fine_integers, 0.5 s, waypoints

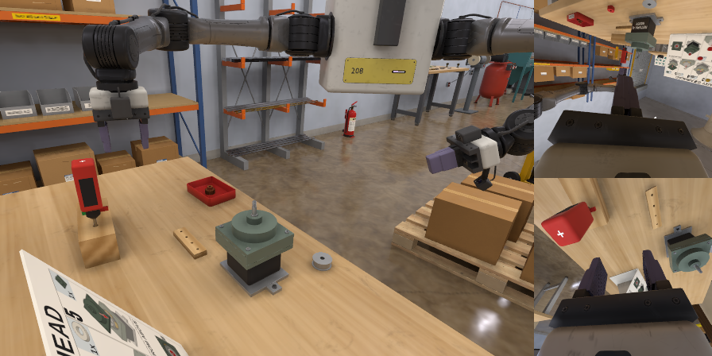R 475 -606 271, 1 -1 -100, -42 91 -1, 57. L 443 31 230, -4 -91 -42, 100 -4 0, 0. Base. Camera 1073 -327 467, -91 0 -41, -1 100 2
47548,-60558,27101,-6799,30594,-178,5684,44265,3064,23045,15586,14913,-9929,0,0,0,0

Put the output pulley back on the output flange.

48747,-41056,21912,-4035,31098,-3,5684,44245,3041,23014,15584,14912,-9926,21,11,14,0
